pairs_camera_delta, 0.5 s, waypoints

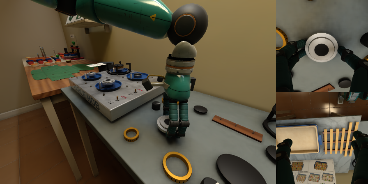R 399 106 -291, 0 90 44, -71 -31 63, 126, tips 0 -75 146, 12 74 147, -12 74 147. L 91 85 315, -1 90 44, 0 -44 90, 66, tips 0 42 146, 12 -41 147, -12 -42 147. Base. Head 45 26. Camera 241, 0 -90 -44

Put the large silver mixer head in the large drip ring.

R: position x=+0 y=+0 z=+0 | L: position x=-3 y=-29 z=-2 grip=-16 thumb thumb_x=+0 thumb_y=-10 thumb_z=-1 index index_x=+0 index_y=+8 index_z=-1 middle middle_x=+0 middle_y=+8 middle_z=-1 | base forward=+0 left=+0 turn_left=+0.0 | head pan=-0.1 tilt=+0.0
